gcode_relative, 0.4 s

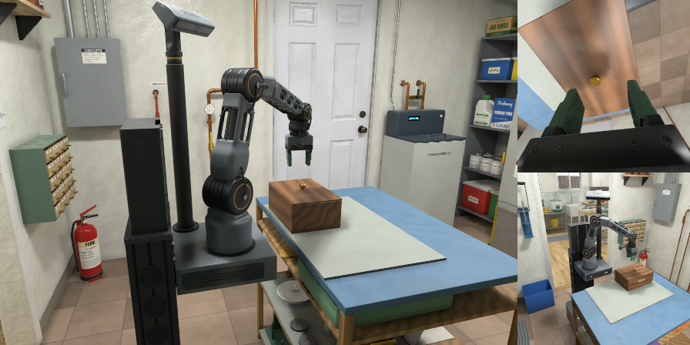R 378 246 249, 1 0 -100, -99 16 -1, 60. Base. Camera -107 -965 561, 25 93 -26, 96 -26 -1

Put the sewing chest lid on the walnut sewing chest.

G91 G1 X-7.7 Y-5.4 Z4.1
